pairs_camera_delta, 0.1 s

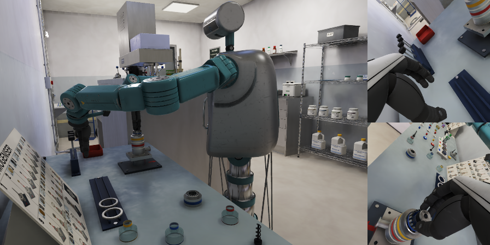R -213 18 1100, 4 98 17, 19 16 -97, 18, tips 15 30 125, 24 64 126, 6 63 125. L -351 100 867, 3 98 17, 44 14 -88, 52, tips 15 -13 125, 24 -80 126, 7 -80 126. Base. Camera 393, -3 -98 -18

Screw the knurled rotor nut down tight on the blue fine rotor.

R: position x=+0 y=+0 z=+1 rotation rx=+1.2 ry=+14.1 rz=+3.0 grip=-17 thumb thumb_x=+2 thumb_y=+18 thumb_z=-7 index index_x=-1 index_y=-11 index_z=-3 middle middle_x=+0 middle_y=-7 middle_z=-4 | L: position x=+0 y=+0 z=+0 grip=+1 thumb thumb_x=+0 thumb_y=+0 thumb_z=+0 index index_x=+0 index_y=+0 index_z=+0 middle middle_x=+0 middle_y=+0 middle_z=+0 | base forward=+0 left=+0 turn_left=+0.0
